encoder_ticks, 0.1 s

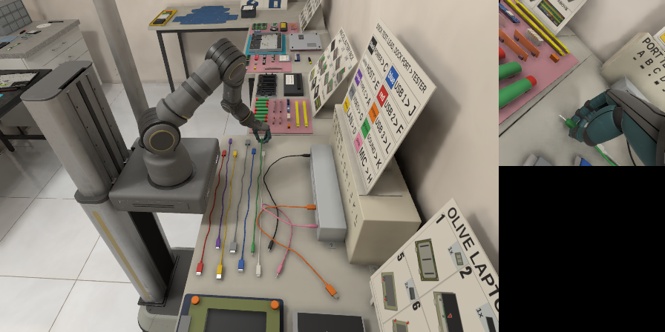R joints -27 50 41 117 78 -57 -37, 317 332 25, 0 5 -100, 100 -4 0, 5, tips 12 29 104, 20 46 105, 6 47 105. Torso joints 585. Base. Camera 394 -649 776, -10 73 -67, 99 9 -5
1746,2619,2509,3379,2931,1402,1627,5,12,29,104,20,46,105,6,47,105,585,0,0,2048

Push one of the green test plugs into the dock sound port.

1773,2570,2534,3392,3030,1364,1639,0,15,49,97,18,36,101,5,39,101,585,0,0,2048
